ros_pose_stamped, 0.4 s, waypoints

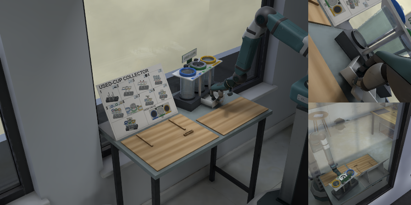R 74 -552 48, -14 -15 -98, 21 -97 12, 1, tips 16 39 124, 20 55 125, 7 54 125. Base. Camera 1549 538 1077, -58 -64 -50, -73 68 -3
pose: {position: {x: 0.0736, y: -0.5523, z: 0.0483}, orientation: {x: 0.990, y: 0.099, z: -0.080, w: 0.068}}
gripper: {position: 0.0010}
thumb: {thumb_x: 0.0162, thumb_y: 0.0386, thumb_z: 0.1240}
index: {index_x: 0.0204, index_y: 0.0548, index_z: 0.1251}
middle: {middle_x: 0.0069, middle_y: 0.0542, middle_z: 0.1255}
base: {forward: 0.0000, left: 0.0000, turn_left: 0.000}

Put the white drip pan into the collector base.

pose: {position: {x: 0.0746, y: -0.5630, z: 0.0484}, orientation: {x: 0.989, y: 0.103, z: -0.080, w: 0.069}}
gripper: {position: 0.0004}
thumb: {thumb_x: 0.0201, thumb_y: 0.0746, thumb_z: 0.1046}
index: {index_x: 0.0191, index_y: 0.0310, index_z: 0.1129}
middle: {middle_x: 0.0050, middle_y: 0.0394, middle_z: 0.1167}
base: {forward: -0.0001, left: 0.0000, turn_left: 0.000}
